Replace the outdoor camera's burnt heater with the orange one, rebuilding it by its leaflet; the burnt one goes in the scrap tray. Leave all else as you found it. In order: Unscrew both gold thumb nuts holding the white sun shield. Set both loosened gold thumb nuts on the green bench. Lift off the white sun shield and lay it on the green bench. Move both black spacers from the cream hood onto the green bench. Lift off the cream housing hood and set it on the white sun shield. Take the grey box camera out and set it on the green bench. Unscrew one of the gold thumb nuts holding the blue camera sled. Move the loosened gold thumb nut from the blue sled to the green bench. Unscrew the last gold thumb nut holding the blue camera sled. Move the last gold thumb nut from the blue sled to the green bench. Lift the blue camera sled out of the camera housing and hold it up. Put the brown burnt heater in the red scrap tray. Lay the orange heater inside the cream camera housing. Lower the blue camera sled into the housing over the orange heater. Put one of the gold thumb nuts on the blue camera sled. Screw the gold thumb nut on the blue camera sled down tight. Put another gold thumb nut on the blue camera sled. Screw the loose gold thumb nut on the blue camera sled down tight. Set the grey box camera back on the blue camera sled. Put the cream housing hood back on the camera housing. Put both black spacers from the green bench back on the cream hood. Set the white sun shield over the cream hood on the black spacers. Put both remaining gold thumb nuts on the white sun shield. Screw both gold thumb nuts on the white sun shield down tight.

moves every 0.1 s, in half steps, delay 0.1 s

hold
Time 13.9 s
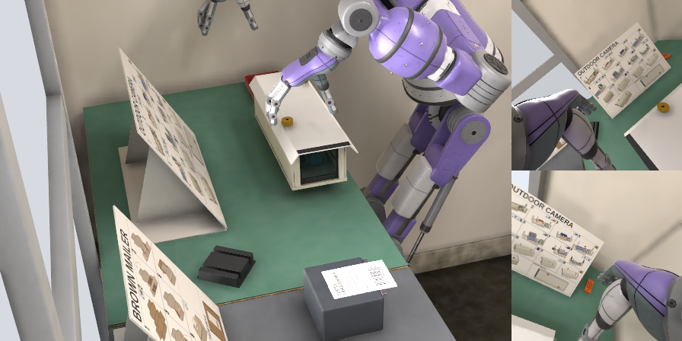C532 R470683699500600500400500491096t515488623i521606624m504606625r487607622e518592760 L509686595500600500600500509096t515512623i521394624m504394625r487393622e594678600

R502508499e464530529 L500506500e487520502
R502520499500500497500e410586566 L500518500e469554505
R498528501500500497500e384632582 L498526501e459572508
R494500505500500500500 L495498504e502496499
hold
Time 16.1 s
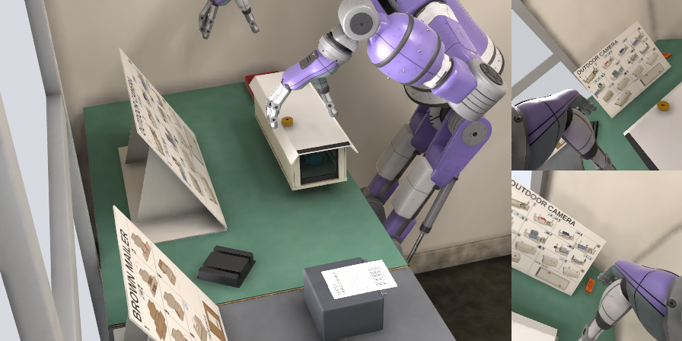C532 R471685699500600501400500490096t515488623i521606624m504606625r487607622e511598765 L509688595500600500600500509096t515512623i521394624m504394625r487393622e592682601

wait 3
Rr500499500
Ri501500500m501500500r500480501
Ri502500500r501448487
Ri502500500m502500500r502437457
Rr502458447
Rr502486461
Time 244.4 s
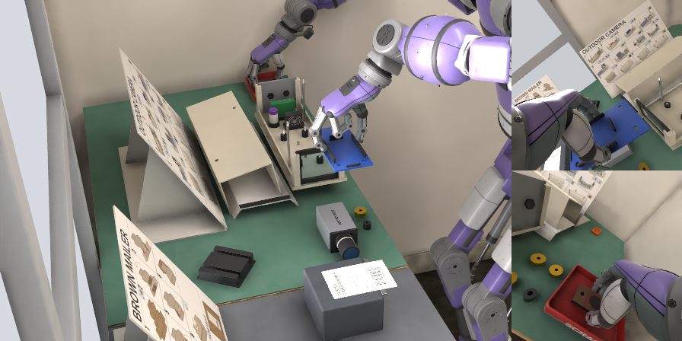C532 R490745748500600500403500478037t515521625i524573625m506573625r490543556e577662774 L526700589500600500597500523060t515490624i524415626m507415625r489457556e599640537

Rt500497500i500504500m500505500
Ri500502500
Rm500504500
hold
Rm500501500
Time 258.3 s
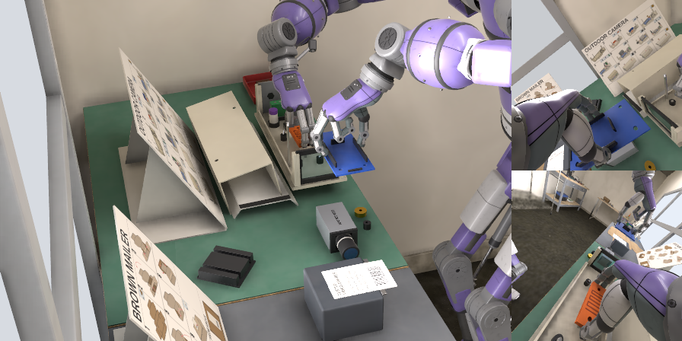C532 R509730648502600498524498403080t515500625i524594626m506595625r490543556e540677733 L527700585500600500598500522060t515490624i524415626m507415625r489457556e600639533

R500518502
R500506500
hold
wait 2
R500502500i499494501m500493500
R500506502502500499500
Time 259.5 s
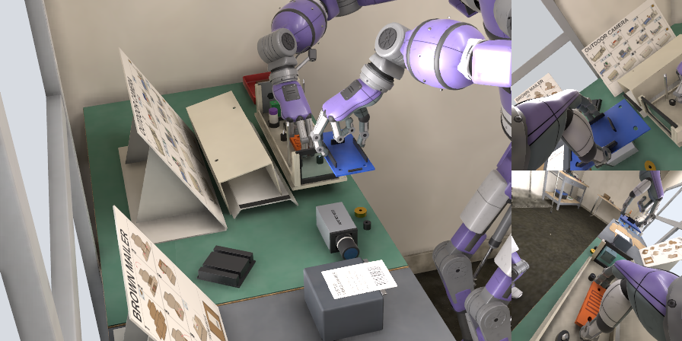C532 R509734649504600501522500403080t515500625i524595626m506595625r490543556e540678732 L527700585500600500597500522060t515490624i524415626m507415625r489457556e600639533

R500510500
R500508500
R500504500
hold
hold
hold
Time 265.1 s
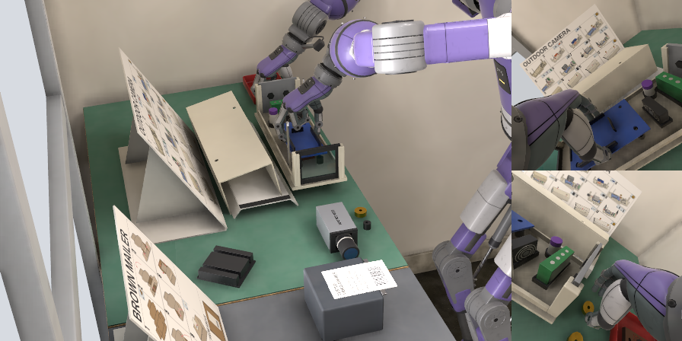C532 R495739713500600500403500477038t515520624i524573625m506573625r490540567e572665767 L509729649500600500597500522060t516490625i523415626m506415625r489457556e553652587

L500510500
L500510500
L500510500
L500510500t500487499
hold
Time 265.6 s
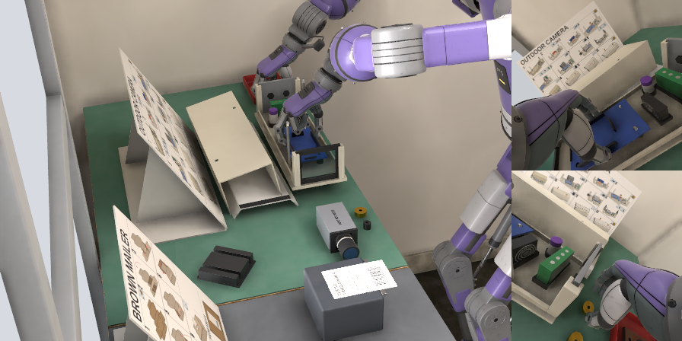C532 R495739713500600500403500477038t515520624i524573625m506573625r490540567e572665767 L509731649500600500597500522060t516490625i523415626m506415625r489457556e553654587

hold
hold
R500514500t500501500 L500500500t500494499i500503500m500503499
R501528502t500505499i500498500m500498499r500500498 Lt501500500i500501500m500501500
R501532502t500502500i500499500m500498500r500500499 Lt500501500i500499500m500499500
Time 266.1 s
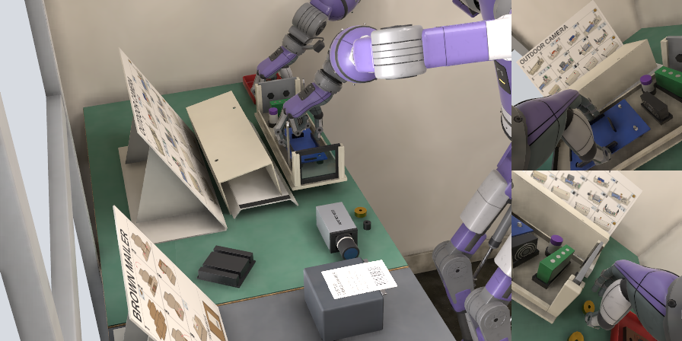C532 R495743714500600500403500477035t515523624i524572625m506572625r490540566e571666767 L509732649500600500597500522062t516491625i524415626m506415625r489457556e553654587

R502528500t500502500m500499500 Lt500501500i500498500m500498500
R502522500t500505500i500498500m500498500r500500499 Lt500501500i500497500m500497500
R502514500t500503500i500496500m500497500r500500501 L500496500t500502500i500497500m500497500
Rt500503500m500496500 L500476500t500503500i500497500m500496500
R500502500t500502501i500497501m500496501r500500501 L500454500i500499500m500498500r500501503e503466497
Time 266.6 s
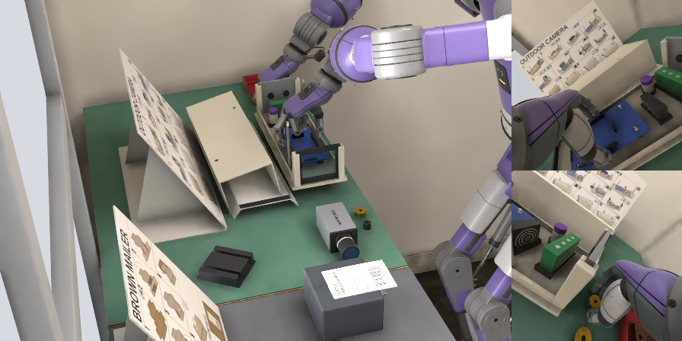C532 R495746714500600499403500477027t515526624i524569625m506568625r490540566e570668766 L509728649500600500597500522069t516494625i524411626m507410625r489457556e553653587

Ri500496500m500496500 L500428500r500501505e506450493
Rt500503500i500496500m500496500 L501414494r501501505e509446486
R500500500t499505500i500494500m500495500 L506406473r501501505e519440463
Rt499505500m500495500 L511410445r500501505
Rt499500500i500495500m500501500 L517440411t499501500r500501504
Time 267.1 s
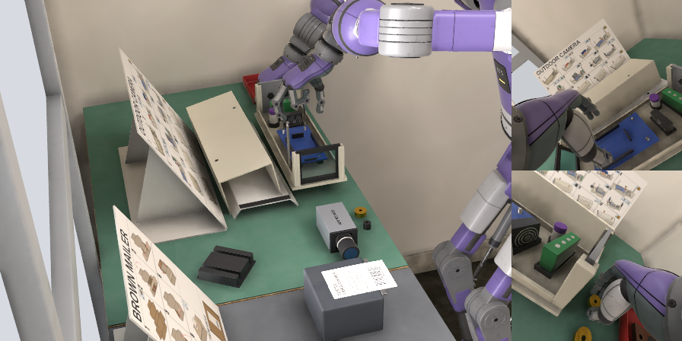C532 R495746714500600499403500477020t515529625i524563626m506564626r490540566e570667766 L510709644500600500597500522070t516495625i524411626m507410625r490459563e556639579

Rt500504499i500499499m500498499 L522472388
Rt501509497i499497499m500496498r500500499 L524494378e559492395
R500498500t502511497m500495498r500500497 L525498376e569496397
R500490500i499496499 L525500376e579500399
R500480500m500495498r500500497 L526502381r500500501e583508410
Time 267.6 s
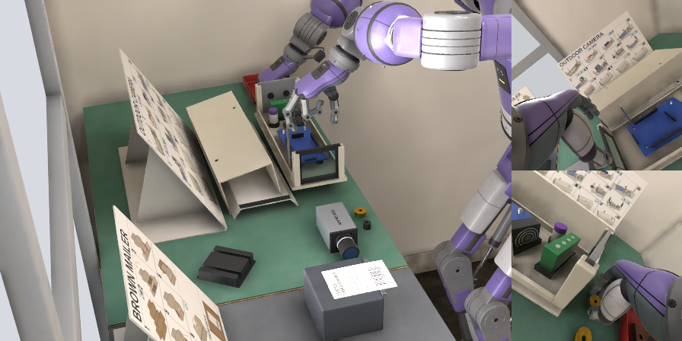C532 R496745714500600499403500477018t516530624i524563626m506564625r490540563e571667766 L517705610500600500597500522070t515496625i524411626m507410625r490459565e573637552

R500468500t500508498r500500497 L524502380e589508418
R500462500 L524502378
R500474500r500500497 L525518385
L523538394
Rr500501497 L512576429e546538470
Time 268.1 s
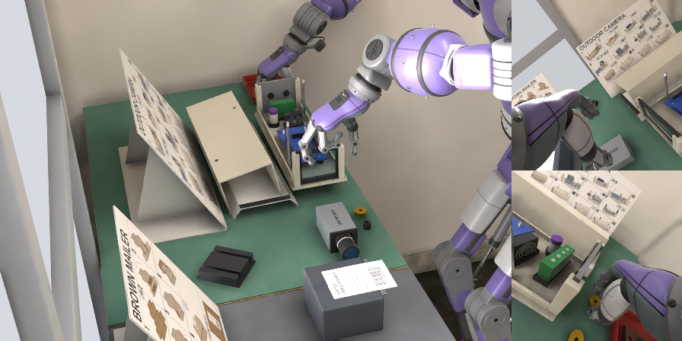C532 R496739714500600500403500477018t516530624i524563626m506564625r490540559e572665767 L523711581500600500597500522070t515496625i524411626m507410625r490459566e597643534

L505602462
L503600488
Rr500501499 L502582499
L500542500
L500514500
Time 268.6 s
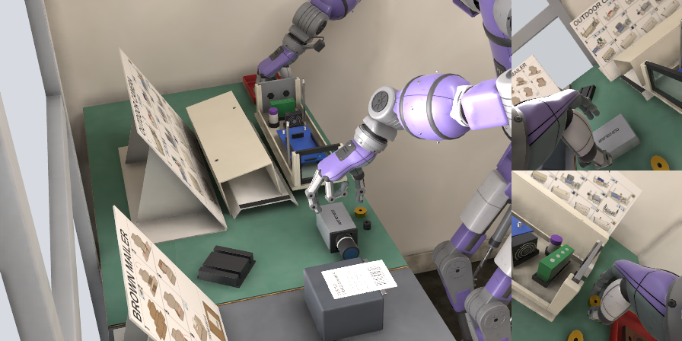C532 R495740714500600500403500477018t516530624i524563626m506564625r490542557e572665767 L524730578500600500598500522070t515496625i524411626m507410625r490459566e596653533

hold
hold
R500474500500484500500
R500444500502466500500
R500414500502448500500
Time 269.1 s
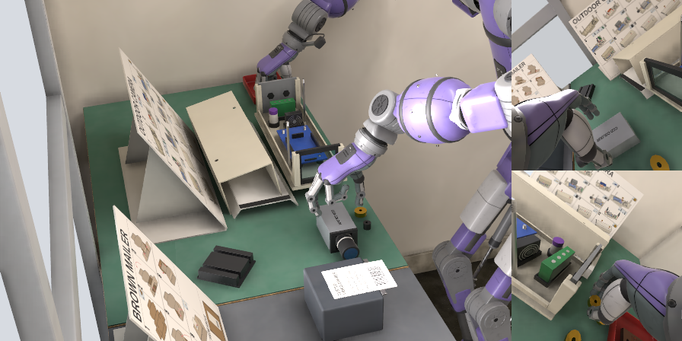C532 R495734714500600500406500466018t516530624i524563626m506564625r490542557e573663768 L524730578500600500597500522070t515496625i524411626m507410625r490459566e596653533

R500398500500436500500
R500386492500424500500t500510497i499495498m500494498r500501499
R501390480500418500500t500511497i499494498
R504414446498414500500t500512497
R506448413499414498500e424506458
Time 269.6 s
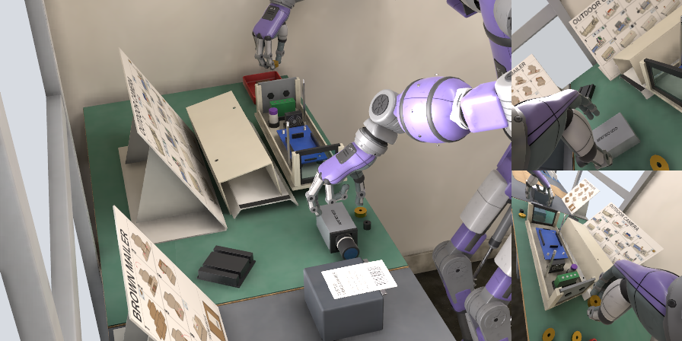C532 R496708709499600500447500415018t515530624i524562625m506564625r490543556e571660767 L524730578500600500597500522070t515496625i524411626m507410625r490459566e596653533

R507478391500416498500e412510445
R505490382500420500500e407512431
R508500377500422500500e406516419
R508500377500422500500
R507506381500422500500
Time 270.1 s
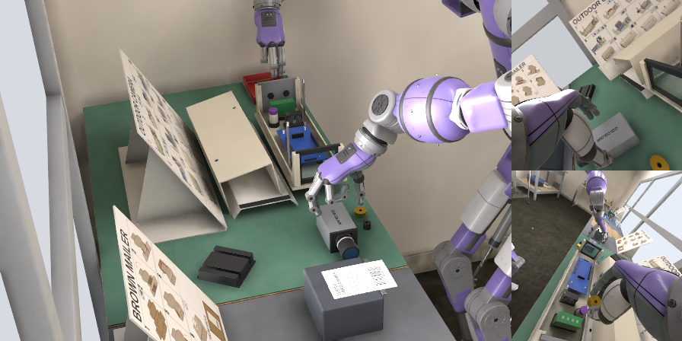C532 R498705679500600500516500401018t515530624i524562625m506564625r490543556e547663748 L524730578500600500597500522070t515496625i524411626m507410625r490459566e596653533

R507514389500422500500
R506550421502422500500
R502586464502424500500e460530407
R500594490500436500500e476530427
R500578500500450500500
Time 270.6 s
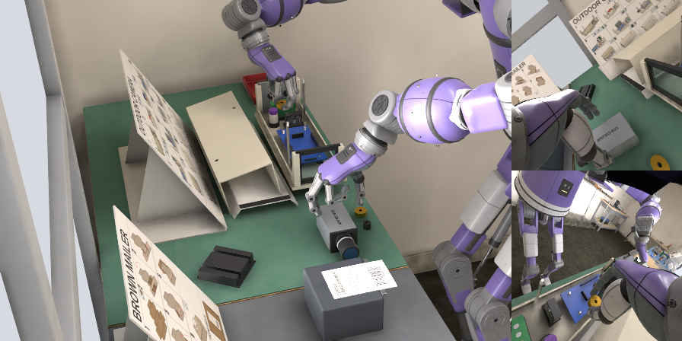C532 R499720662500600500574500433018t515530624i524562625m506564625r490543556e534669722 L524730578500600500597500522070t515496625i524411626m507410625r490459566e596653533

R500556500500472502500
R500540500
R500520502t501508498i500497499m500495498
hold
hold
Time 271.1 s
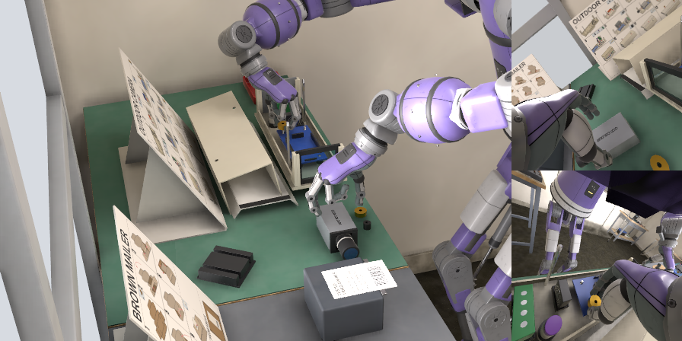C532 R499729663500600500582500442018t515530624i524562625m507564625r490543556e533673718 L524730578500600500597500522070t515496625i524411626m507410625r490459566e596653533

R498498500500500500500
hold
R500500498
hold
R502504500
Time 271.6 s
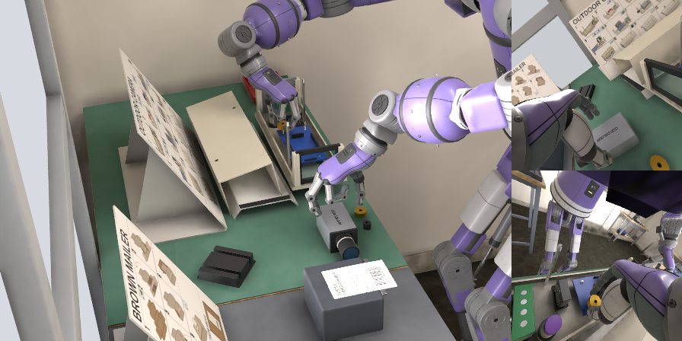C532 R499729662500600500582500442018t515530624i524562625m507564625r490543556e533673718 L524730578500600500597500522070t515496625i524411626m507410625r490459566e596653533

R502506500
R502510500
R500510498
hold
R500502500
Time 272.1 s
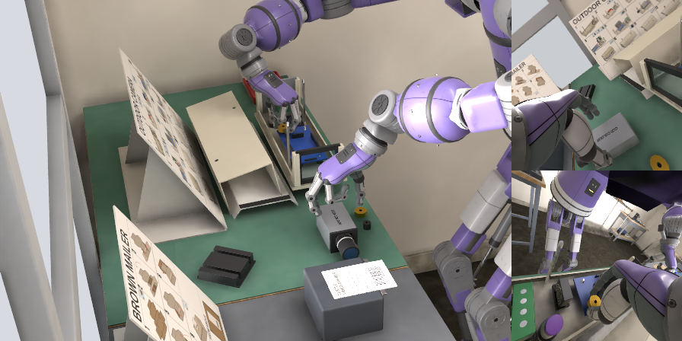C532 R499731663500600500582500442018t516529624i524562625m507563625r490543556e533674718 L524730578500600500597500522070t515496625i524411626m507410625r490459566e596653533

Rt500510497i499496499
Rt500509498i499497500
R500500500500504500500t501510497
R500500500500536500500t501511497i499496499m499495498
R500502500500574500500e526504574
R500502500500598500500
R500500500498602500500t500512497m500494498
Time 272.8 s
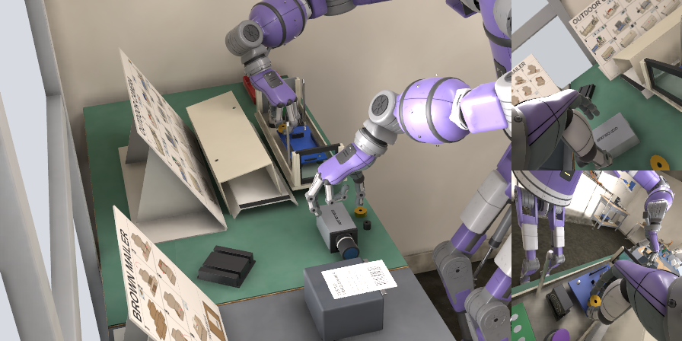C532 R499731663500600501551501414018t515530624i524562625m506563625r490543556e538675729 L524730578500600500597500522070t515496625i524411626m507410625r490459566e596653533

R500500500498604500500t501513496i499495498e546490585
R500502500500602500500t501515496i499494498m500493498
R500500500500598500500
R500500500498590501500m500492497
R500500498498588501500
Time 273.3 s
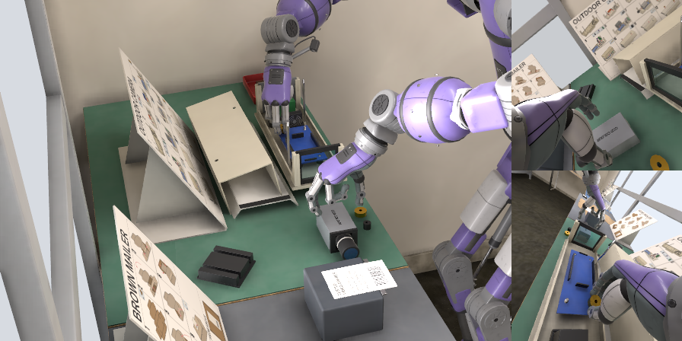C532 R499731663500600501467501406017t515530624i524562625m506564625r490543556e547671746 L524730578500600500597500522070t515496625i524411626m507410625r490459566e596653533

R500502498498586500500
R500502500500586500500
R498502500500594500500
R498502500500598500500
R498500500500602500500
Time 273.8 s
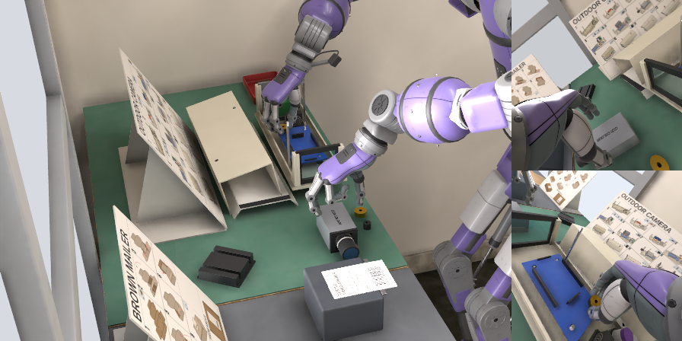C532 R499731662500600500406500466017t514530624i524562625m506564625r490543556e547676744 L524730578500600500597500522070t515496625i524411626m507410625r490459566e596653533

R498500500500606500500t503515496
R498502500500606500500
R500500500502596499500e466528418
R500500500502560499500
hold
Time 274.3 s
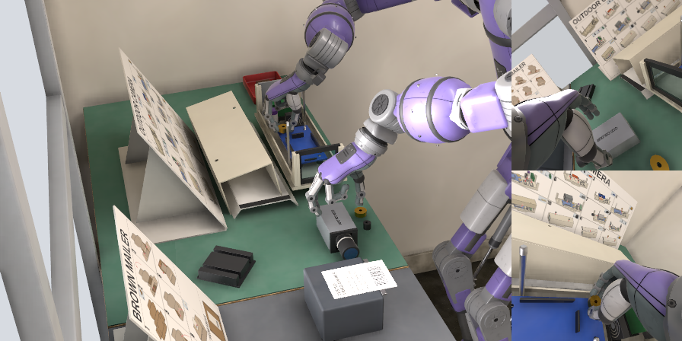C532 R499731662500600499407500536017t514530624i524562625m506564625r490543556e540684728 L524730578500600500597500522070t515496625i524411626m507410625r490459566e596653533

hold
hold
Rt502510497i499496499m500494498
R500500502502498499500t501503500i500499500m500498500
R500498502502496499500t500499500i500501500m500501500
R500498502500488500500t500499500i500501500m500501500
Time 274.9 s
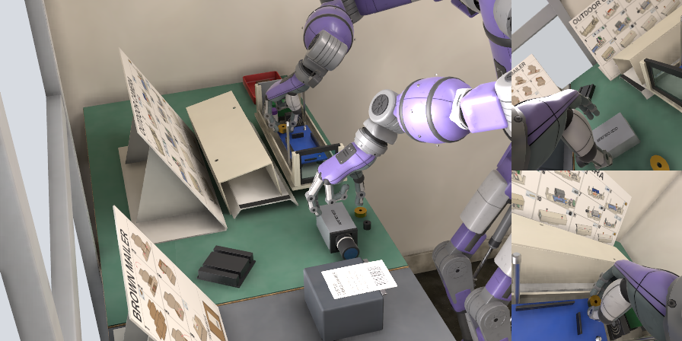C532 R499731662500600500407500536019t515529625i524562625m506564626r490543556e540683727 L524730578500600500597500522070t515496625i524411626m507410625r490459566e596653533

R500498500500452500500t500499500i500502500m500502500
R500500500500414500500t500498500i500503500m500503500
R501500502500392500500t500496500i500505500m500504500r500499502e536462582
R501500502498386500500t500496499r500499505
R500498500498394500500t500498499r500497506
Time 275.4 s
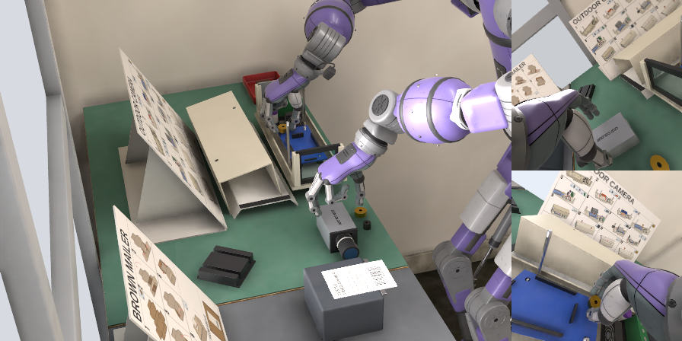C532 R499731662500600501406501465029t515525625i524568625m506569626r490542558e546677743 L524730578500600500597500522070t515496625i524411626m507410625r490459566e596653533

R500500500499400498500r500498506e515462534
R500500502498406500500i500501500r500499505
R498498501498412500500
R498498501498416500500r500500502
R498498500498414500500
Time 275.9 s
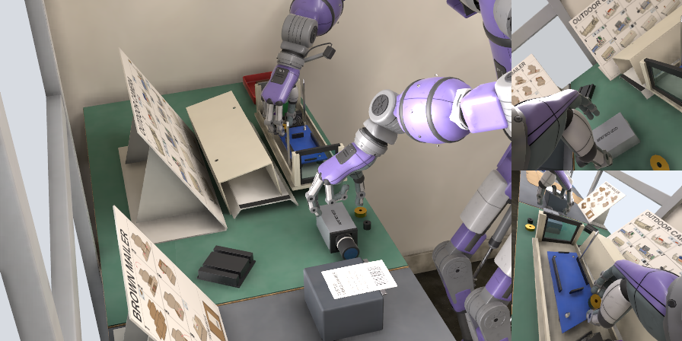C532 R499731663500600501454501411030t515524624i524569625m506569626r490540565e547671746 L524730578500600500597500522070t515496625i524411626m507410625r490459566e596653533

R498500500498410500500
R500500498498404500500
R500500498500394500500e457508428
R500500498500390500500
R500498498500388500500
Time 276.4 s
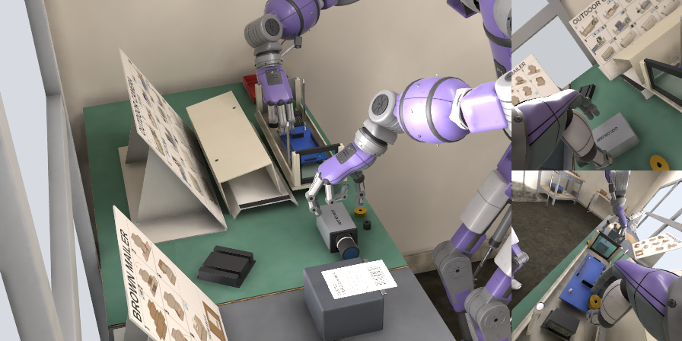C532 R499731663500600500538500407030t515524624i524569625m506569626r490540566e538674731 L524730578500600500597500522070t515496625i524411626m507410625r490459566e596653533

R500498498500408500500t500504500i500495500m500494499
R500498500500444500500
R500502502502480500500i500495500m500494500
R500502502502494500500t500503500i500495500m500495500
R500500500502496500500t500498500i500495500m500495500
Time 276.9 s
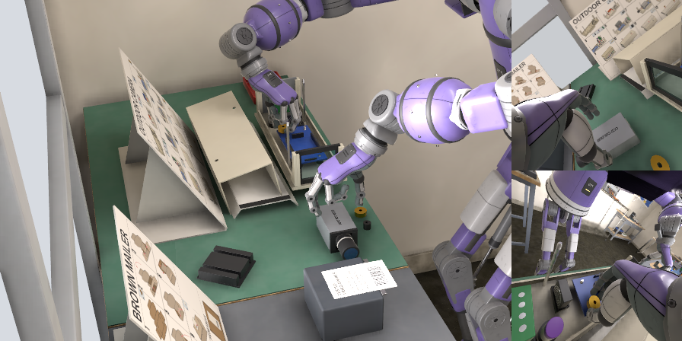C532 R499730662500600500580499440021t515527624i524564625m506563625r490540566e533674718 L524730578500600500597500522070t515496625i524411626m507410625r490459566e596653533

R500500500502496500500t500499500i499499500m500499500
R500502502502516500500t501506499i499498499m500498499r500500499e504494517
R498502501502562500500t501512497i499495498m500495497r500500497
R498500501500600502500t501514497i499493498m499493497
R500500502500618502500i499493498r500500497e551498608
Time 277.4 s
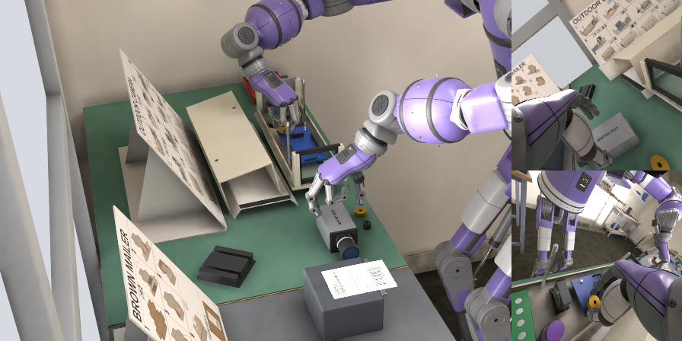C532 R499731662500600501563501422018t514529624i524562625m507562625r490540564e537674728 L524730578500600500597500522070t515496625i524411626m507410625r490459566e596653533

R501500502498616501500t502512497i498492498m499492497r500500497
R501500502498606500500
R501500502498598500500r500500497e534478557
R502500500498590500500r500501497
R502500500498588501500e520496527
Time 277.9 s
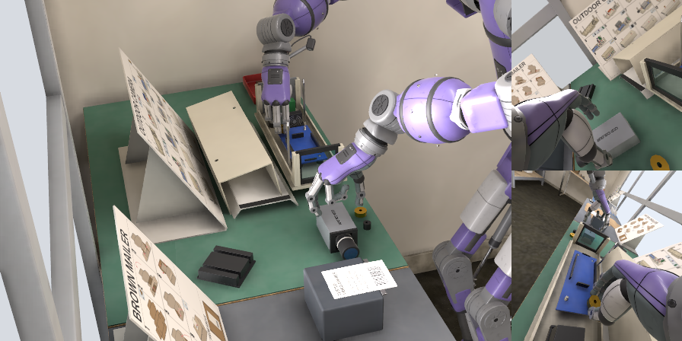C532 R499731663500600501474501404017t514530624i523563626m506561625r490540560e546670745 L524730578500600500597500522070t515496625i524411626m507410625r490459566e596653533

R502500500500584502500
R502500500500588500500m500493497r500501498
R502500500500594500500
R502500500500600502500
R500500498500610502500i499491497r500501499
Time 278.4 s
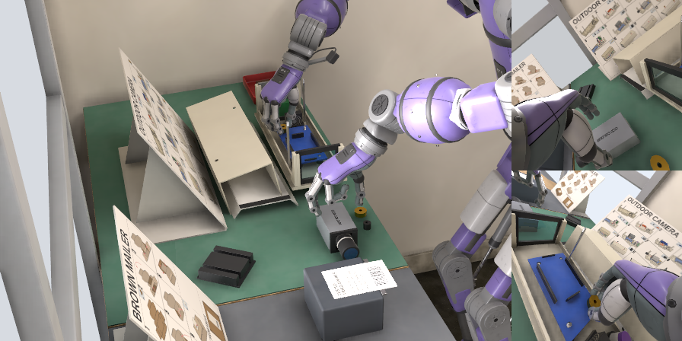C532 R499731663501600501413501450017t514530624i523563626m506561625r490542556e546674744 L524730578500600500597500522070t515496625i524411626m507410625r490459566e596653533

R500500498500616502500e460534423
R500500498500620502500i499492497
R502500499501590502500t501506499i499496499m500497499
Rt500501500i500501500m500501500r500499500
Rt501499500i500502500m500501500
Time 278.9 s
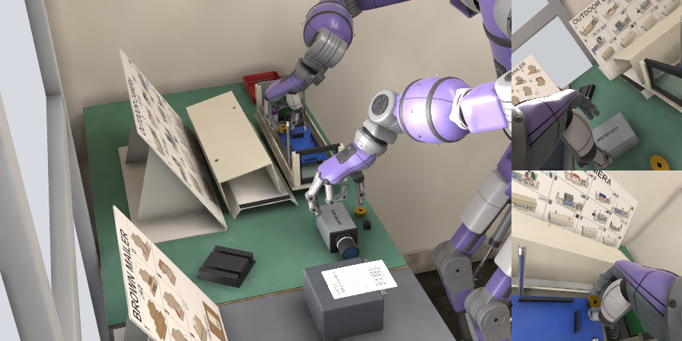C532 R499731663500600500407500536019t513529624i524563626m506562625r490543556e539682728 L523730578500600500597500522070t515496625i524411626m507410625r490459566e596653533

R500500500500498500500t501499500i500502500m500501500
R500500500500468500500t501498500i500502500m500502500
R500500500500426498500t501497500i500503500m500503500e523472561
R500500500500398498500t500496500i500504500m500504500
R500498500498388500500t500498500
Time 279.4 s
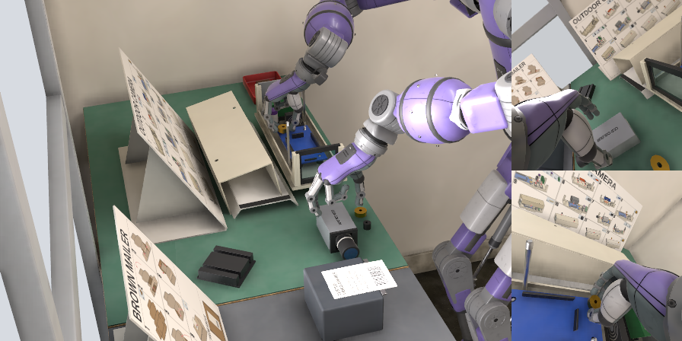C532 R499731662501600501400501493026t514525624i524567625m506566626r490542556e543677737 L524729578500600500597500522070t515496625i524411626m507410625r490459566e596653533

R502500500498392500500i500503500m500503500r500499504e533466563
R500498500498398500500i500501500r500499505
R500498500498404500500t501500500r500498506e509462525
R498498501498410500500r500499506
R498498501498418500500r500500505
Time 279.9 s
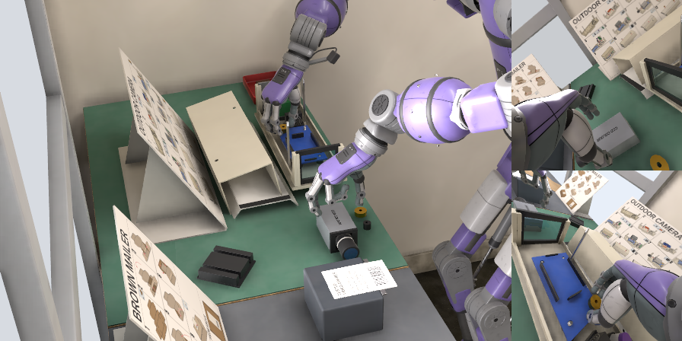C532 R500731663500600501437501422030t515524624i524569626m506569626r490540562e547669747 L524730578500600500597500522070t515496625i524411626m507410625r490459566e596653533

R498500500498418500500
R498498500498414500500
R498500500498408500500
R500500498498402500500
R500500498500392500500e455510420
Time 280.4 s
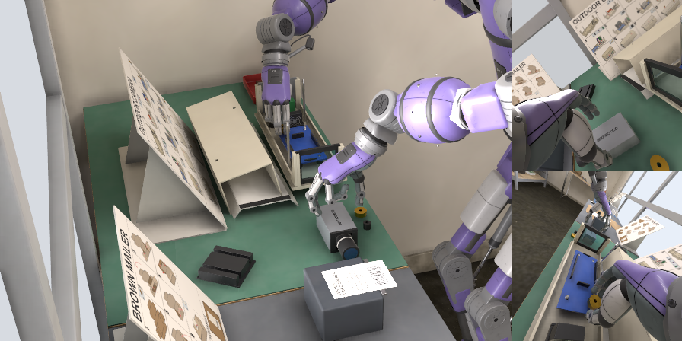C532 R499731663500600501509501400030t515524624i524569625m506569626r490540566e542672738 L524730578500600500597500522070t515496625i524411626m507410625r490459566e596653533

R500498498500388500500
R500498498500392500500t500501501i500497500m500497500
R500500498500426500500t500504501i500495500m500494500
R500500500502466500500t500505500i500494500
R500500502504488501500t500506500i500494500m500494500
